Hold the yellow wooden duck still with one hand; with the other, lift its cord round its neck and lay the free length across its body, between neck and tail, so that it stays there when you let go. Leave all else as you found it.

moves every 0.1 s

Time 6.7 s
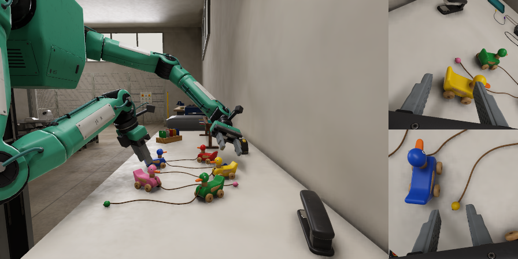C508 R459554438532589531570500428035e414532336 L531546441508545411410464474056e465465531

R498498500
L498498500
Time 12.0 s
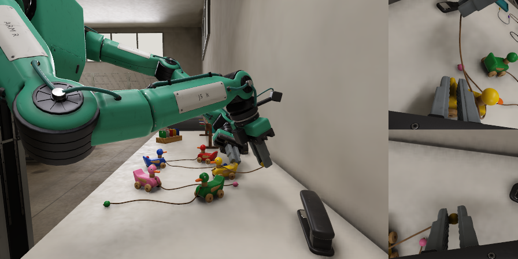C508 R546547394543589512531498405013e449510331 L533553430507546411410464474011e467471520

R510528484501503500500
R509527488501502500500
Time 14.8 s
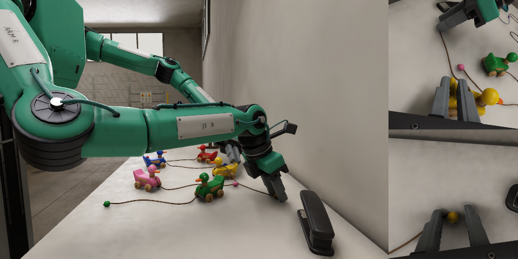C508 R552564388543589513528501404030e447513333 L533553430507546411410464474011e467471520

L499500500500500500523
hold
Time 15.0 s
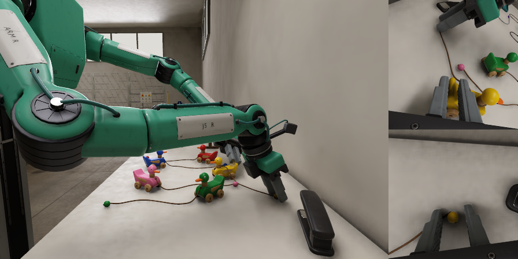C508 R552564388543589513528501404030e447513333 L533553430507546411411464474025e467471520

hold
hold
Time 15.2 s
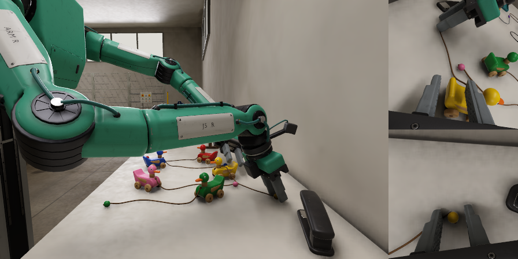C508 R552564388543589513528501404030e447513333 L533553430507546411411464474034e467471520

R499498500 L499497502
R497492500499500500500 L498493508
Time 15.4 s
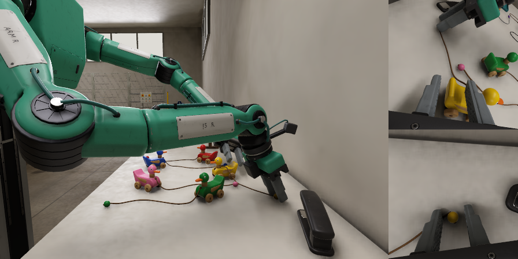C508 R552563388543589513528501404030e447513333 L533553431507546411410464474034e467471520

R496483499499500500506 L498487516500500500506
R491471499 L496478524
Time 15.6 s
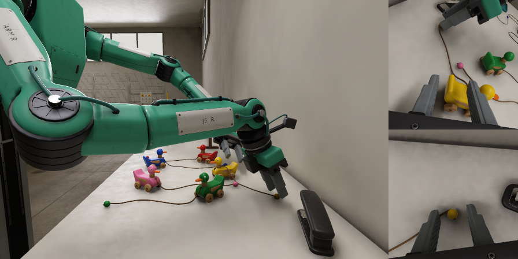C508 R551559387543589513528500404036e447512331 L533550435507546411411464474040e467469523

R486461498500500500534 L493471530500500500531
R483457497 L489466530
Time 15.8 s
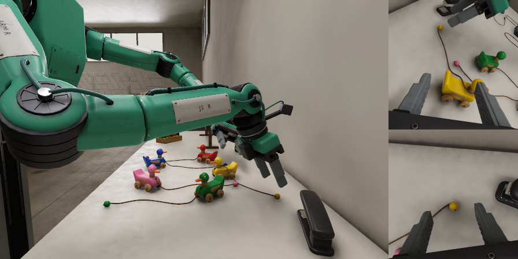C508 R548550387543589513528500404067e447510328 L531543441508546412411464473069e466463530

R481458497 L487464526e493471530
R484467498 L489470519e494474521
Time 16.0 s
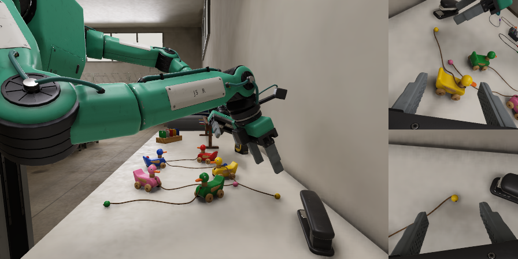C508 R544542386544589512528500404070e446508324 L529535446508546411411464473070e464456538

R488478498 L492480513e496482512
R494489499 L495490507
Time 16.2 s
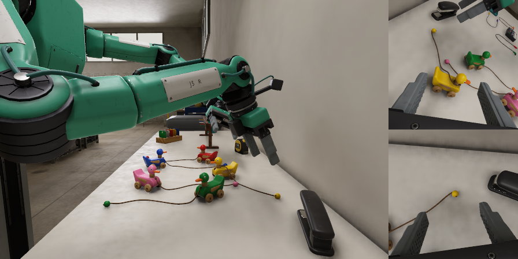C508 R542538386544589513528500404070e446507322 L527532449508546412411464473070e463452541

hold
hold
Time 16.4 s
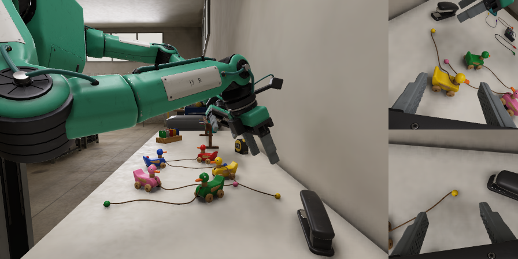C508 R542538386543589512528500404070e446506322 L527532449507546411411464474070e463451542

L499499500
R498498500
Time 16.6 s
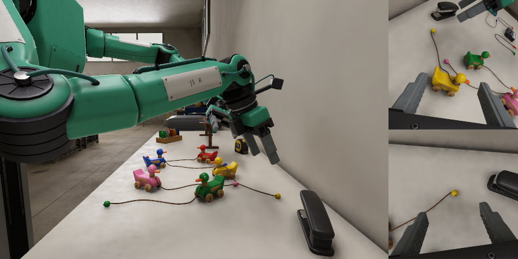C508 R542538386543589513528500404070e446506322 L527532449507546411411464474070e463451542

hold
hold
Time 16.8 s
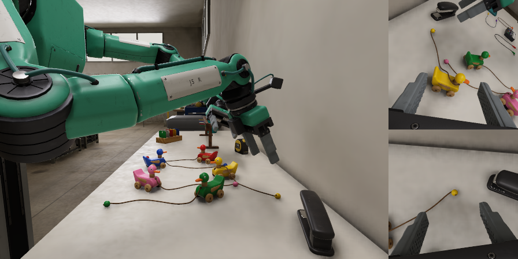C508 R542537386543589513528500404070e445506322 L527532449507546411411464474070e463451542

R499499501
hold
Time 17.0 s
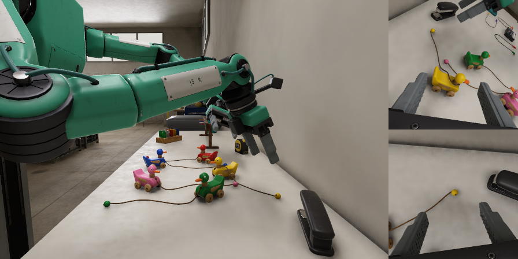C508 R542538386543589513528500404070e446506322 L527532449507546411411464474070e463451542

hold
hold
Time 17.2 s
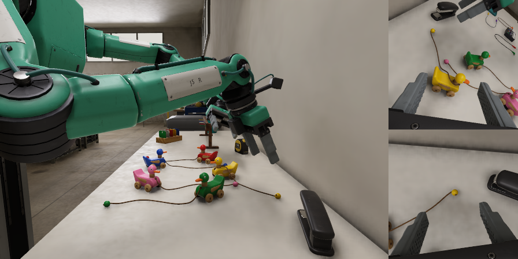C508 R542538386543589513528500404070e446506322 L527532449507546411411464474070e463451542

hold
hold
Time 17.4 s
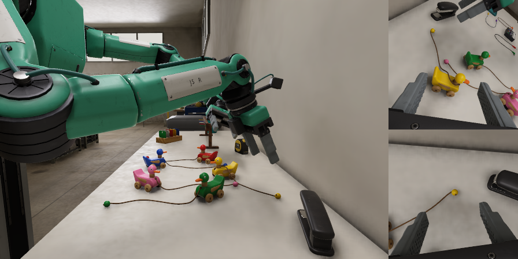C508 R542538386543589513528500404070e446506322 L527532449507546411411464474070e463451542

hold
hold
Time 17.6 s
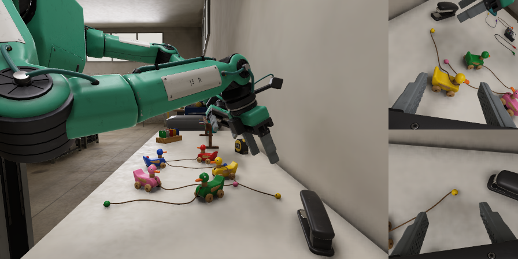C508 R542538386543589513528500404070e446506322 L527532449507546411411464474070e463451542

hold
hold
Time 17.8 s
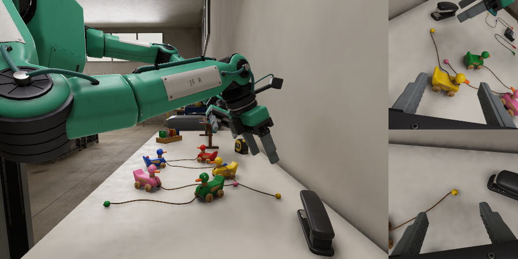C508 R542538386543589513528500404070e446506322 L527532449507546411411464474070e463451542

hold
hold
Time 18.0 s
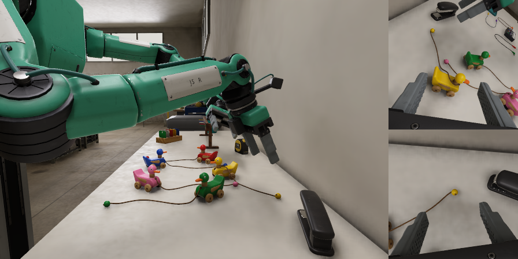C508 R542538386543589513528500404070e446506322 L527532449507546411411464474070e463451542

done
